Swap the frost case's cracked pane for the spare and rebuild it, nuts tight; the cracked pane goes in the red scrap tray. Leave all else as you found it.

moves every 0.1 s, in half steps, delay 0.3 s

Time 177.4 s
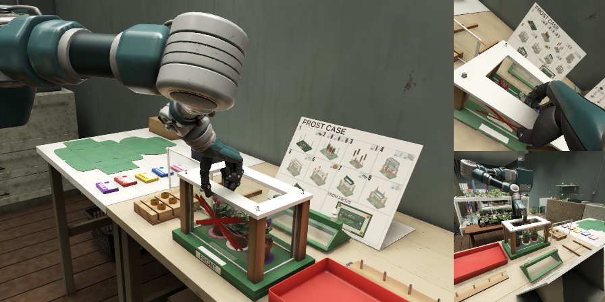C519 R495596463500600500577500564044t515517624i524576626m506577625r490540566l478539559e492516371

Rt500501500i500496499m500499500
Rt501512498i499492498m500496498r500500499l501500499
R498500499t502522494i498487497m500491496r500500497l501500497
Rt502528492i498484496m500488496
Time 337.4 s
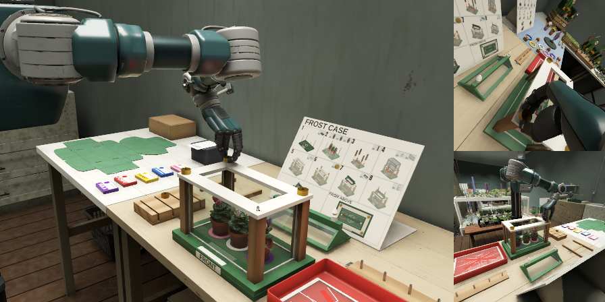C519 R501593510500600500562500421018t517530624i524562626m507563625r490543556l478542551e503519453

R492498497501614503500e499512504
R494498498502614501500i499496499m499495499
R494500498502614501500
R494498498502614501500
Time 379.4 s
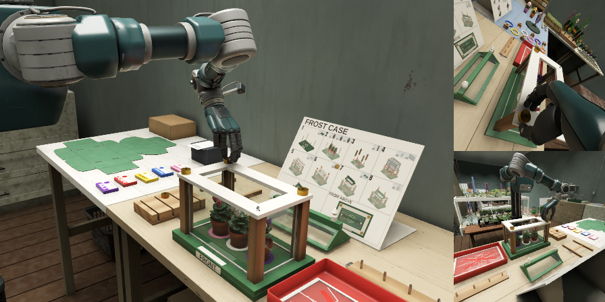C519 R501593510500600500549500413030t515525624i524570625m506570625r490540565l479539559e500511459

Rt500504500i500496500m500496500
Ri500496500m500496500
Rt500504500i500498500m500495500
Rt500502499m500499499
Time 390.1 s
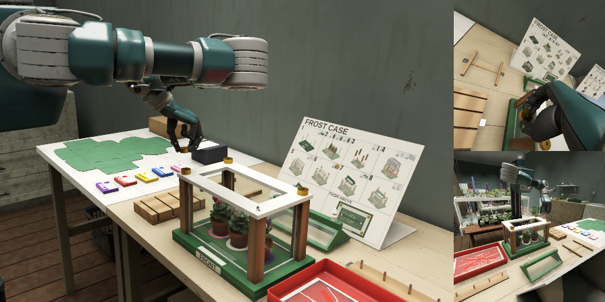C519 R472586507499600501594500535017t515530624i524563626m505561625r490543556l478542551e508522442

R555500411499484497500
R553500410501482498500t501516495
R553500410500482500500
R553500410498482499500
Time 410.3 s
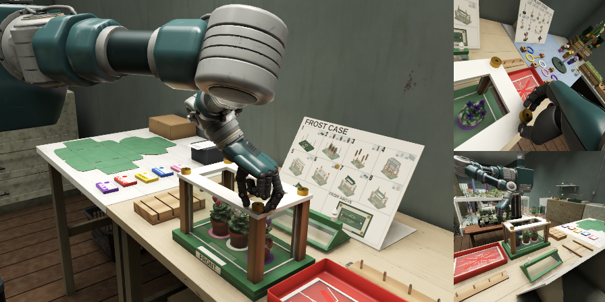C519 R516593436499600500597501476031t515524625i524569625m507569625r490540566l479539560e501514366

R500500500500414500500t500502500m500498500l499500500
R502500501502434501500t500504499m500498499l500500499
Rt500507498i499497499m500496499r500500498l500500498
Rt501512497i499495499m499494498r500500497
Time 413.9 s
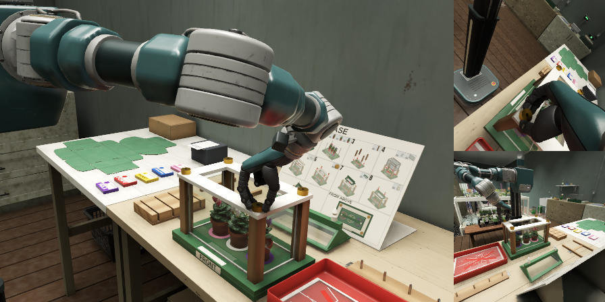C519 R516593436500600500422500563018t516530624i524564625m506562624r490543556l478542551e497519360

R496498501500386500500t500498500i500504500m500503500
R497496501499384497500t499498499m500504500
R496498501499384497500i500501500
R496498499498384499500t499498500i500501500m500502500r500500503l500498502e528496566
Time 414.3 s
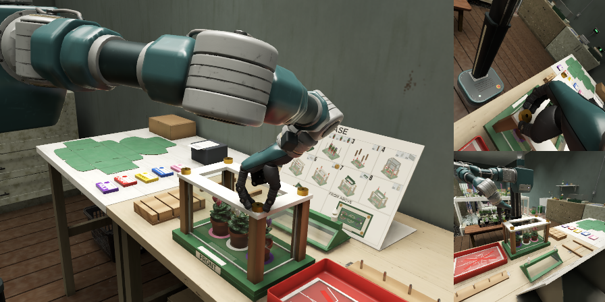C519 R516593436499600500406499535023t517527625i524565625m506564625r490543556l478542551e501519366

R496498499498384499500m500502500r500499504l500499503
R498498499498384499500i500501501r500497504l501498506
R498498499496384499500t499499500r500498505
R497498501499386497500r500499505l500500503
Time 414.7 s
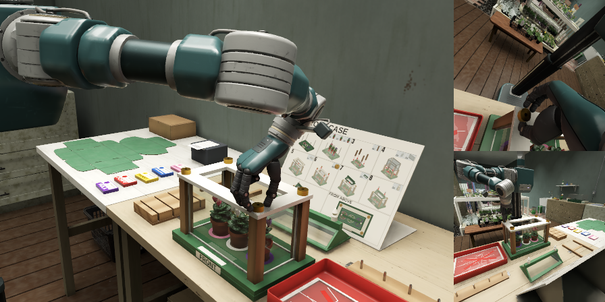C519 R516593437500600501412500452028t516525624i524568625m506568625r490542557l478542552e509519381

R497498501499386497500r500500504l500500502
R498498499498386499500i500501500l500500502
R496498499498386499500r500500502
R496498501498388499500
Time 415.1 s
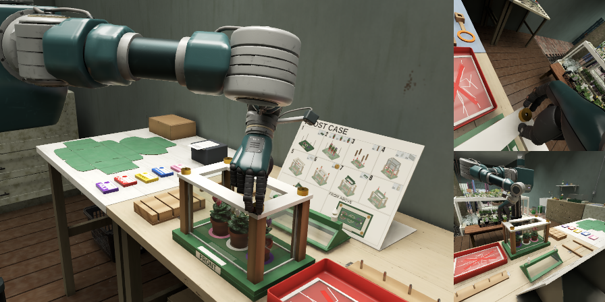C519 R516593437500600501480501402030t515524624i524569626m506569625r490540563l479540557e511518387

R497498501499388497500l500499501
R497498501501386498500
R497498501500386500500
R496500499498388499500
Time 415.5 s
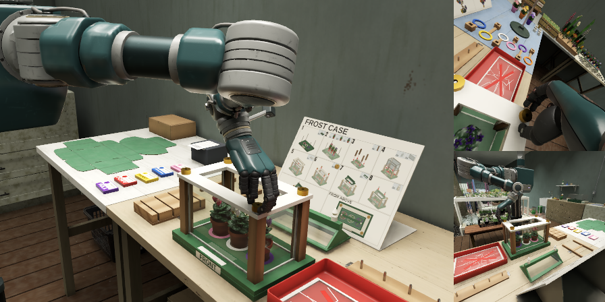C519 R516593436499600500561500421031t515524624i524570626m506569625r490540566l478540559e508517380

R498500499499390497500
R498500499501392498500t500502500i500497499m501498500
R498500499500404500500t500504499i499497499m500499500r500500499l501500499
R499500497502414501500t500508498i499495499m500497499r500500498l501501498
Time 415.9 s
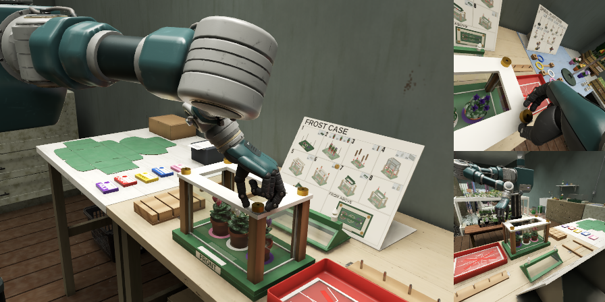C519 R516593437499600499600501494031t515524624i524570626m506569625r490540566l478539560e497517360

R502500501502432501500t500504500i500497500m500496500r500501500l501500500
R504498501503466499500t500501501i500497501r500500501
R502498501t500495501i500497501m500497501l500500501
Ri500496500m500496500
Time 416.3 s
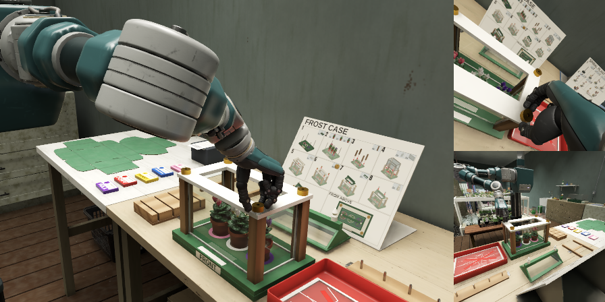C519 R515593436500600499577501563025t515527623i523567625m506568625r490540565l479539559e481518344

Ri500494500m500496500
Ri500494500m500498500
Rt500504500i500499500
Rt500509498i499497498m500497498r500501498l500500498
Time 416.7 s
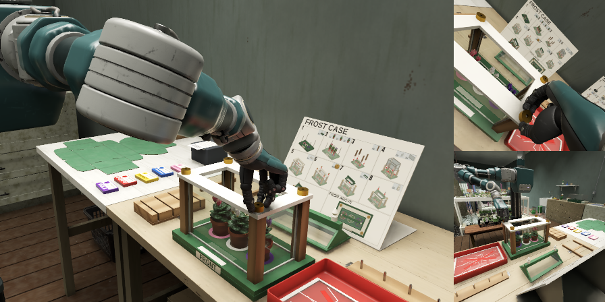C519 R516593437501600500567500574023t515526624i524563626m506564625r490540566l479539560e479517342

Rt501513498i499496498m500495498r500500497l500500497
Rt500507498i499496498m500497498l501500497
Rt500505499r500500497l501501497
R496500501500514500500r500500497
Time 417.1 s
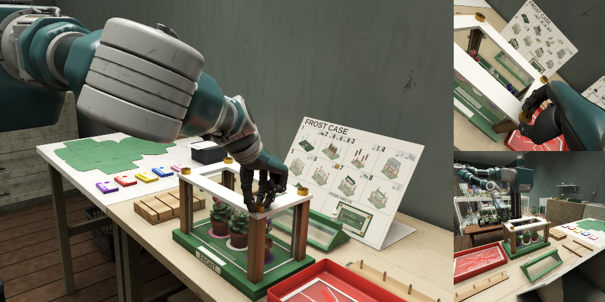C519 R516593437500600500567499574021t515526624i524561626m506563625r490540566l479539560e479517342

R496500501500542500500r500500497l500500498
R497500501500566500500t501505499m500496499r500500497l500500498
R497498501500582500500t502506499l500500498
R496498501500598500500r500501497l500501498
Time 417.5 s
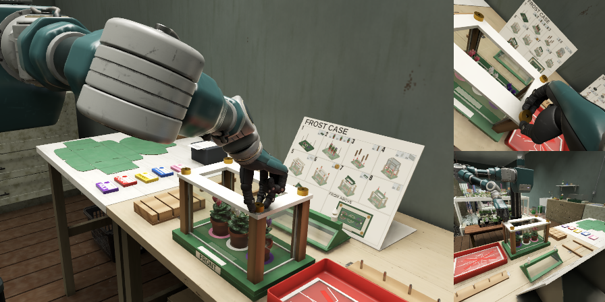C519 R516593437500600500570500571019t515528624i524561625m506563625r490540562l479540556e480518343

R496498501502608501500t502507498i499495498m500495498l500501498
R496498501500612500500t501508498i499494498m499494498e582502603
R496498501500614500500r499501498l500501498
R495498503500614500500e557500601
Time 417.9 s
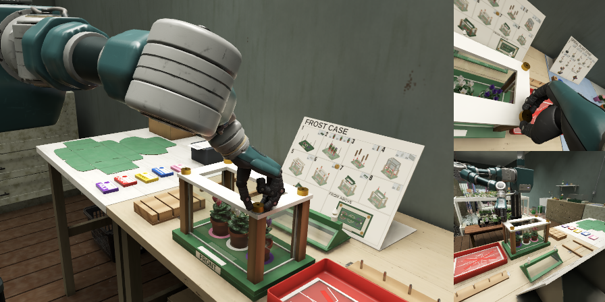C519 R516593436500600500596500530019t515529624i524562625m506563625r491540559l479540553e491518353

R493498502500614500500m500495498r499501499
R493498502499616502500t502508498r500502499e528506566
R493498502501616503500e521484556
R493498502501614503500e516472546
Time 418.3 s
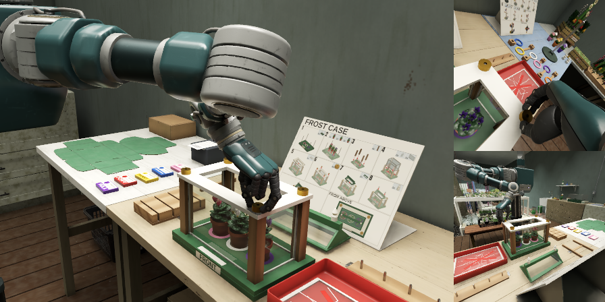C519 R516593436500600501580500440018t515529624i524561625m506563625r490541556l478542551e506518374

R493498502501614503500e509482524
R493498502502616501500
R495498503502616501500
R495498503502614501500e492506472
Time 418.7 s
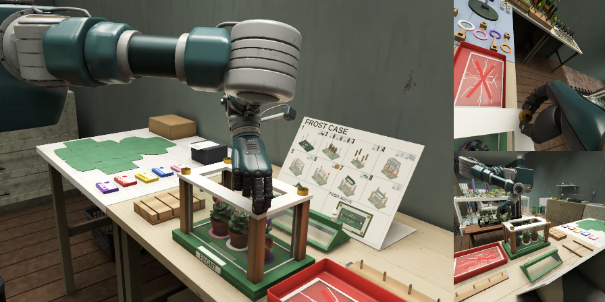C519 R516593436500600500506500400018t516529624i524562625m506562625r490543556l478542551e511516387

R495498503502614501500
R493498502502614501500
R495498503502614501500
R495498503502614501500t499509498m500497499
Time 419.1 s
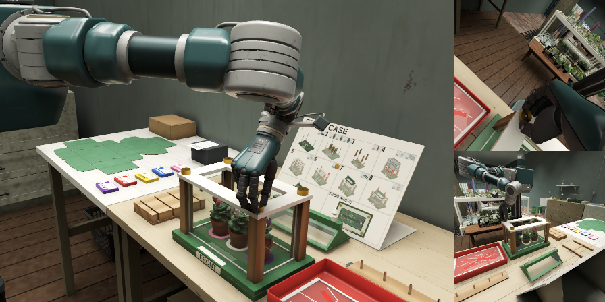C519 R516593436500600500428500431018t517529624i524562625m506562624r490543556l478542551e510516385

R495498503503614499500
R496498501501614498500
R496498501502594501500t500506498i499497499m500499499
R496498501502548501500t501501500i499500500m500499500
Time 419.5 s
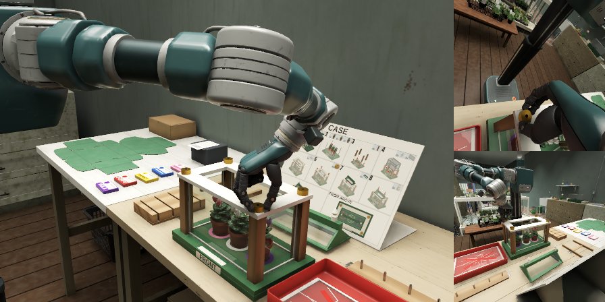C519 R516593436500600500401500510018t516528624i524561625m506561624r490543556l478542551e504518371

R495498503500494500500t502500500i500501500m500501500
R497496503500438500500t502499500i500502500m500501500e533496545
R497496501500400500500t501499500i501503500m500502500
R497498501499386497500t500499500i501503500m500503500
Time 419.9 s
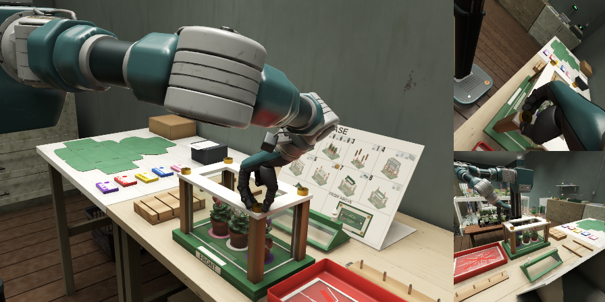C519 R516593436500600500427500568019t514527624i524561625m506562624r490543556l478542551e496518358

R496498501498384499500t500497500i500504500m500504500
R496498499498384499500t500498500i500505500m500505500r500499501l500499501e535496573
R497498497498382499500t499500500r500499502
R497498497498382499500t499501500i500503501m500503501r500498506l500499504
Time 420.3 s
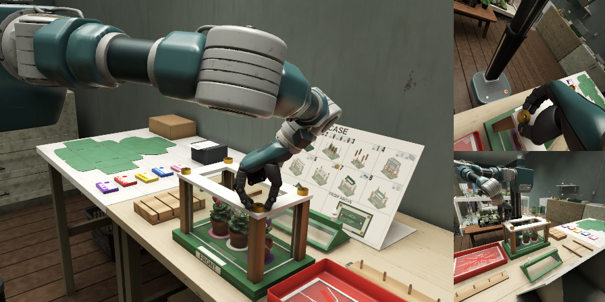C519 R516593437500600501401500513024t516525624i524564625m506563624r490543556l478542551e504518371

R498498499498384499500r500499504l500499504
R498498499498386499500i499501500r500497504l501499506e509490528
R498498499497386497500m500501500r500499505
R497498501499386497500l501499504
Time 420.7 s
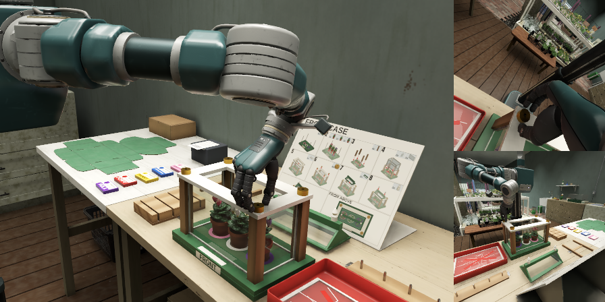C519 R516593436500600501426500432030t516524624i524568625m506568625r490542558l478541552e510518384

R497498501498386499500l500500502
R496498499498386499500r500500502e489484469
R498500499499388497500r500500501l500500501
R497498501499388497500
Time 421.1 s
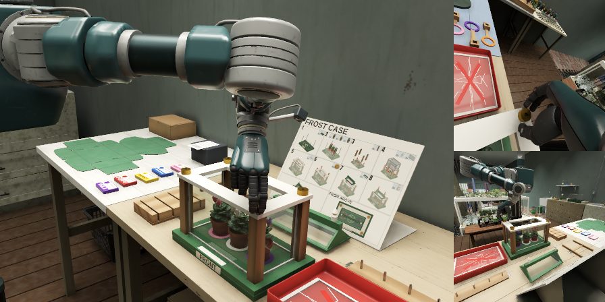C519 R516593437500600501504501400031t515524624i523569625m506570625r490540564l479539558e511516387

R497498501500386500500
R498500499500386500500
R497500497498388499500
R496500499498390499500
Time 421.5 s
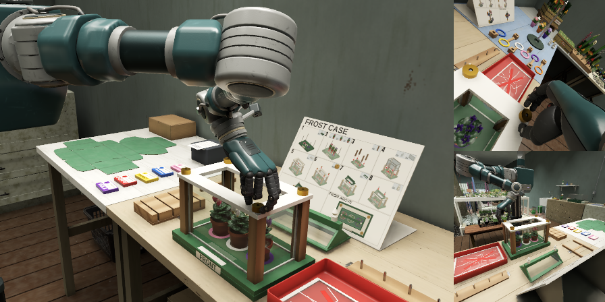C519 R516593436500600500578500437031t515524624i523569625m506570625r490540566l479539560e507514377

R498500499501394498500t500502500i500498500m500498500
R501502498503404499500t500504499i500499500l500500499
R501502498502414501500t499500500i500501500m501500500l501500500
R503500499502436501500t499504500i500497500m500495500
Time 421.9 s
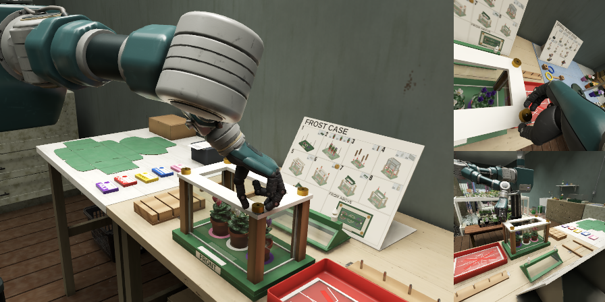C519 R515593436499600499600501507031t515524624i523569625m506570625r490540566l479539560e492516354

R502498501503470499500m500495500
Rm500495500
R497498501500500500500t500504500i500496500m501500500
Rt500499500
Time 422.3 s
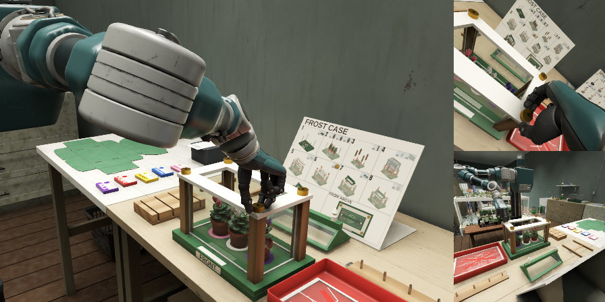C519 R515593436500600500569501572027t515526624i523569625m506568625r490540566l479539560e479519343

Ri500496500
Rt501503499i500500499m499496499
R497500501500514500500t501509498i500498499m499494498r500501498l500500498
R496500499500544500500t501511498i499497499m499493498r500500497l500500497
R496500501500568500500t501513497i499494499m500494498
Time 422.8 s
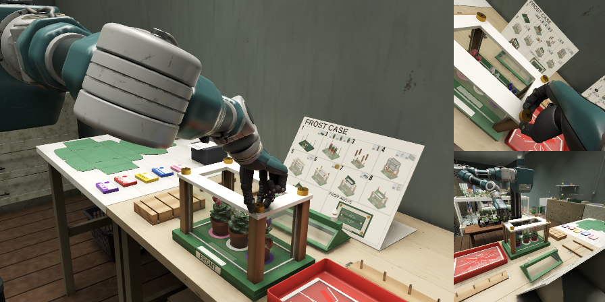C519 R516593436500600500567500574022t515528624i524564625m507566626r490540566l479539560e479518342

R497498503500586500500t502514496i499492498m500493497r500500497l501500497
R499498504500598500500t502515495i499491497m500491496r500500497
R499498504501606498500t503518494i498490497m500490496l501500498
R497498503501608498500t503520493i498490497m499490496r500500497l500500498
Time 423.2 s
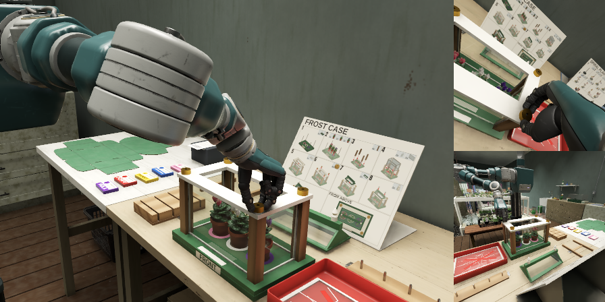C519 R516593436500600500581500558018t515531624i524565625m506564625r490540564l479539558e483518345

R497498503500608500500t503522492i498489497m499489496l500500498
R497498501500608500500r500500497l500500498e556490597
R497498501500608500500r499501498l500501498
R496498501499608502500
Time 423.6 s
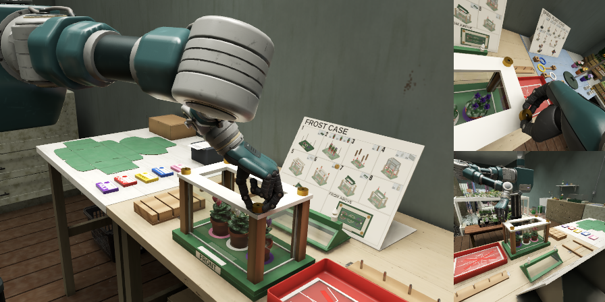C519 R516593436500600501598500479017t514531624i524564625m506563625r491540560l479539555e500517364

R496498501501608503500e518506548
R496498501501608503500i498489496r500501499l500501499e514492540
R496498501501608503500
R494498500502606501500
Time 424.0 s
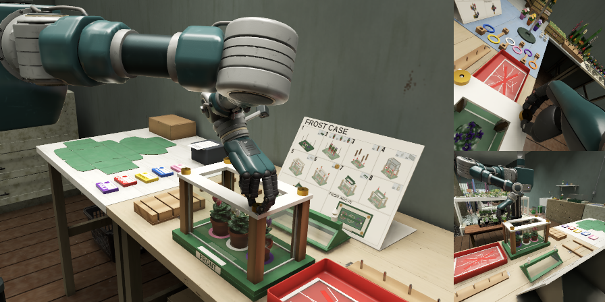C519 R516593436501600500552500415017t514532624i524564625m506563625r490540558l479540552e509517382

R494498500500590500500r500501499l500501499e499504496
R494498500500566500500
R494498500500550500500
R494498500502546501500
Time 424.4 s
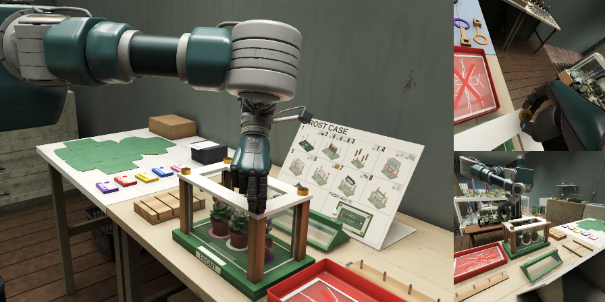C519 R516593436500600500474500403017t515532624i524564625m506563625r490541557l478541551e511517387

R494498500502546501500
R494498500500546500500
R494498500500538500500
R496498501500498500500
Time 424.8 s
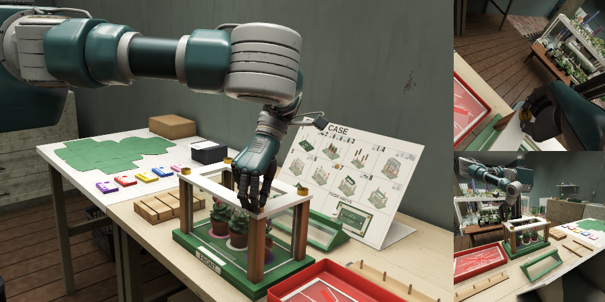C519 R516593436500600500435500424016t514531624i524564625m506562625r490542556l478542551e510517386

hold
hold
hold
hold
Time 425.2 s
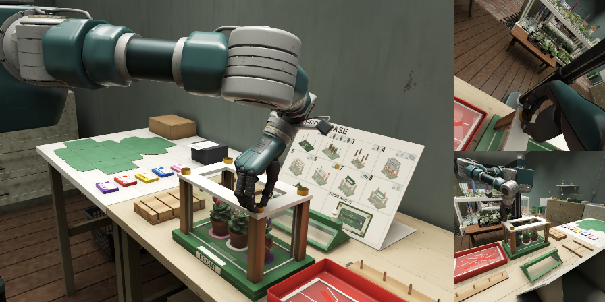C519 R516593436500600500421499439016t513531624i524563625m506562625r490542556l478542551e510518384

R494496500501520498500
R494496500503542499500
R494496500502550501500
R493496502500546500500
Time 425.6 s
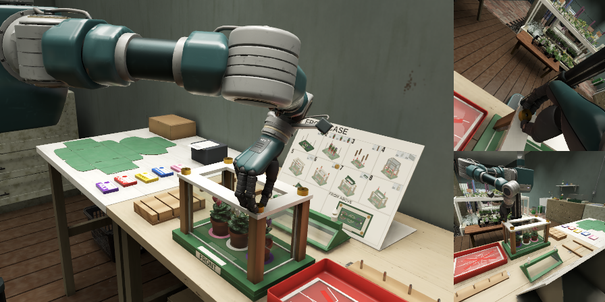C519 R516593436500600499422500437016t514531624i524563625m506562625r490542556l478542551e510518384

R493496502501530498500t507522492m500492496r500501500
hold
hold
R493496502502522501500t509523492m500491496
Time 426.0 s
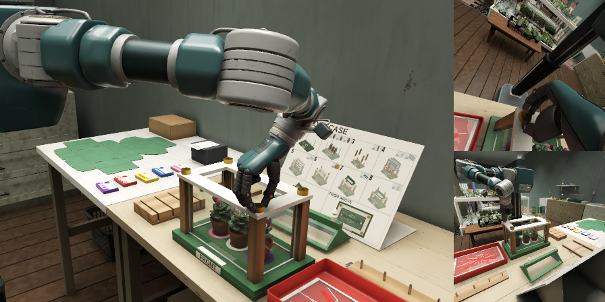C519 R516593436500600499406500467016t511531624i524562624m506562625r490542556l478542551e508519380

R493496502502542501500
R494496500500532500500
R494496500500512500500
Rt511523492
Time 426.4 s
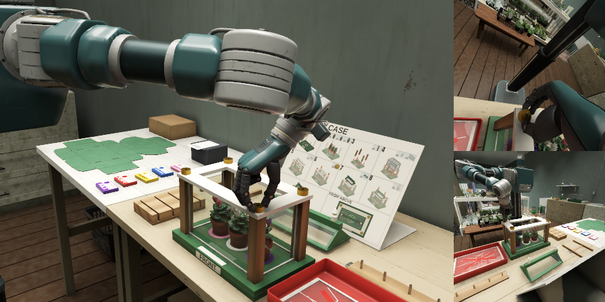C519 R516593436500600500402500480016t511531624i524562624m507562625r490543556l478542551e507519377

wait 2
Rt506512497i499495499m499496499
R494494500t499500500i500499500m500500501
Rt500499500i500501500m500501500
R496494499t500499500i500502500m501502500
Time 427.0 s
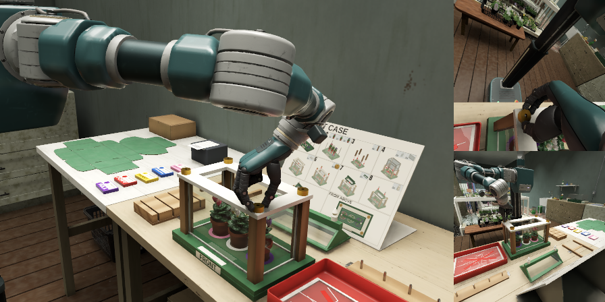C519 R516593437500600500401500489016t511531624i524562624m507562625r490543556l478542551e506519375

Rt501499499i500503499m500503499
R498498499t501499500i500503500m500504500
Rt503493500i500508500m500508500r500500503l500499503
Rt504493500i500507501r500499504
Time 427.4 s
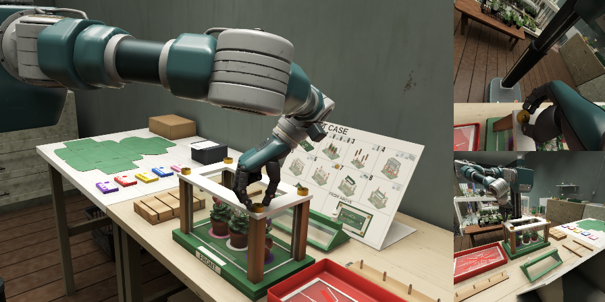C519 R516592437500600500401500489020t510528624i524563625m507562625r490543556l478542551e506519375

Rt503495500m500505500r500497505l501498506
R497494501501498498500t502499500r500498505l500499504
R498472506501478498500m499501500r500500504l500500503
R504452514500456500500t501500500i499501500m499502500r500501503l500500502e516480533
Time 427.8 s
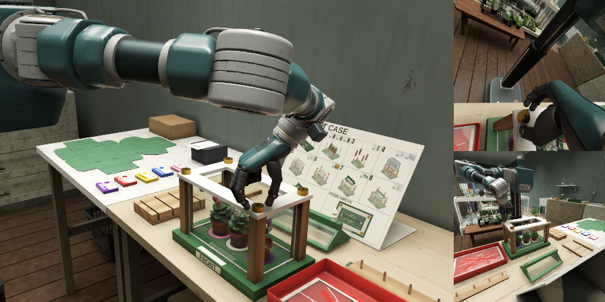C519 R516592436500600500401500489034t513521624i524571625m507570625r490542559l478541553e506519375

R521458543498430499500r500500502
R539478574498412499500t501499500i500502500r500500502
R547492592498406499500i500501500l500500501e532478639
R549498592498406499500i500501500r500500501e519458639
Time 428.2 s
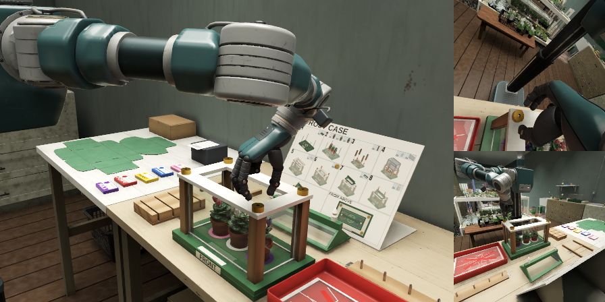C519 R516587438500600501404500473036t514521624i524572625m506572625r490541564l478540557e507517378

R548498590501404498500e506462626
R547498587501404498500t500499500i500501500m500501500l501499501e495466614
R549496588501404498500e489472602
R552498591501404498500
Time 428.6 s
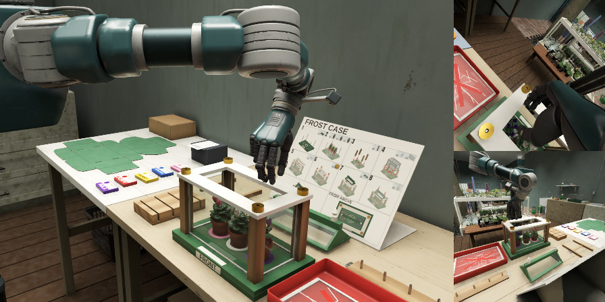C519 R528584458500600500450500414038t515521624i524573625m506573625r490541566l478540559e514511406

R550500590499404497500
R550500590501404498500t500499500i500501500m500501500
R551502589501404498500
R547508585501402498500
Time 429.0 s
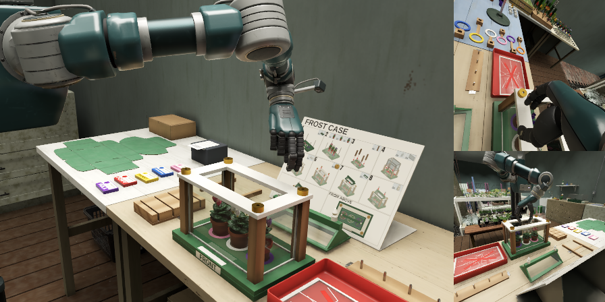C519 R540584477499600500519501402039t515520624i524574625m506574625r490541566l479539559e512505427

R542524575501400498500
R534540562501398498500t500499500
R523560544503396499500
R514578528503396499500
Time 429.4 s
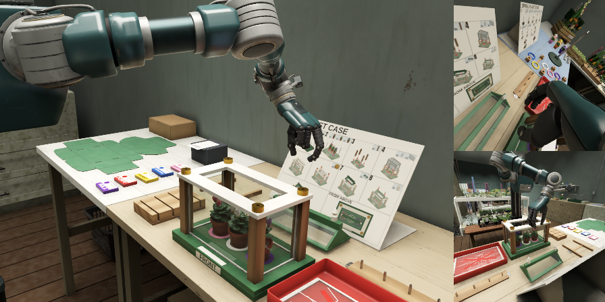C519 R551585496499600500580501439041t515519624i524575625m506575625r490541566l479539559e510505436

R506594513503400499500e515558448
R501602504503406499500
R498592499503418499500
R496574499503434499500e501558477
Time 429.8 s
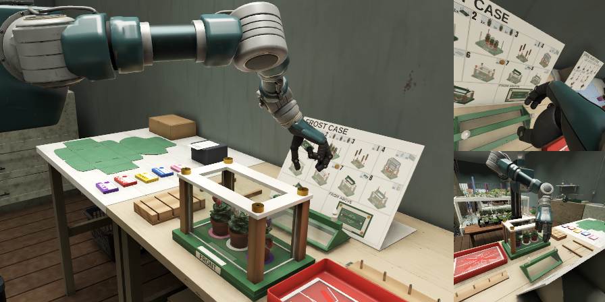C519 R556599505499600499599501512042t515519624i524575625m506575625r490541566l479539559e512510431

R496542499503462499500e499542483
R497514497502486501500e499524489
R496500499e499510496
Re499504502
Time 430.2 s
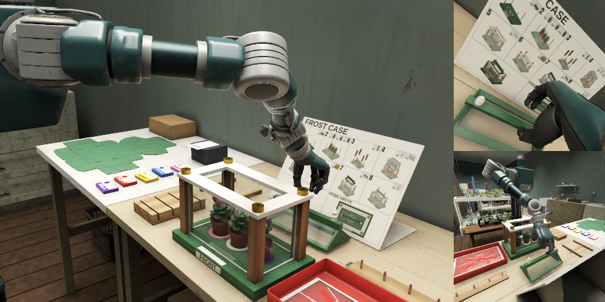C519 R556617505500600499578501562042t515518624i524575625m506575625r490541566l479539559e513522424

hold
hold
R493518496500498500500t500501500i500499500m500499500
R489536494500496500500t500504500i500498500
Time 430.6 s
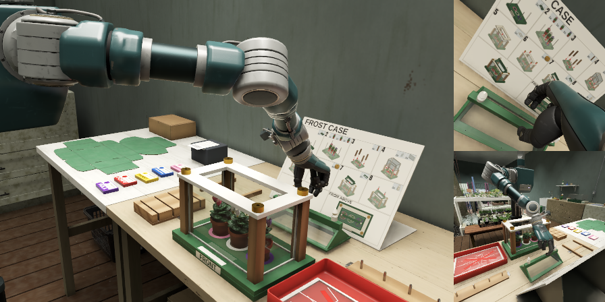C519 R556618505499600500576500564042t515518624i524575625m506575625r490541566l479539559e513524423

R491542495500496500500t500502500
R496536499t500504500i500496500m500496500
R496524501t500503500i500496500
Rt500503500i500496500m500496500
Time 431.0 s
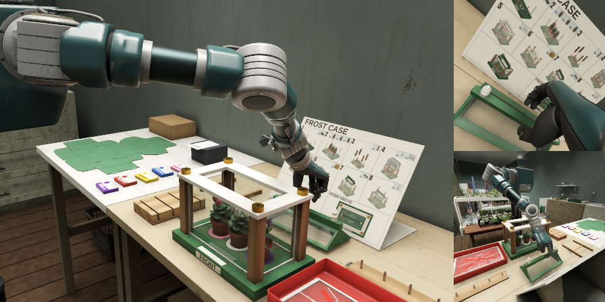C519 R555623504499600500575501566039t515520624i524574625m506574625r490541566l479539559e513527423

R496500499t500503500i500496500m500496500
R496500499t500503500i500496500m500496500
R496502499t500503500i500496500m500496500
Rt500503500i500496500m500496500
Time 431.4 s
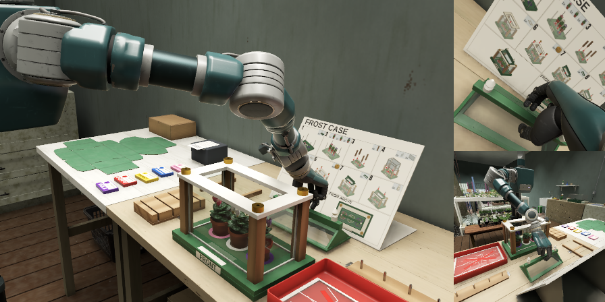C519 R555628504499600500575501566031t515524624i524569625m506570625r490541566l479539559e512530425

R496500501t500503500i500496500m500496500
R496500501t500503500i500496500m500496500
Rt500504500i500495500m500496500
Rt500504500i500495500m500496500
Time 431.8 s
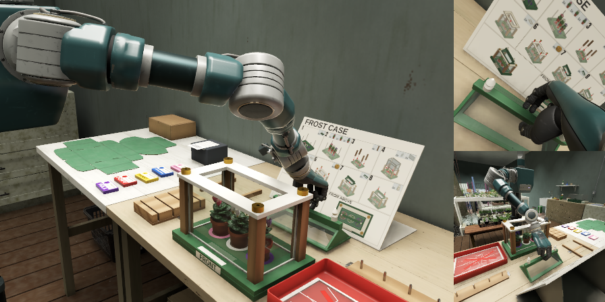C519 R555628504499600500575501566023t515527624i524564625m506565625r490541566l479539559e512531425

Rt500504500i500501500m500496500
Rt500504500i500502500m500496500
Rt500501500i500498500m501500500
Rt500506498i499494499m500497498r500500499l500500499
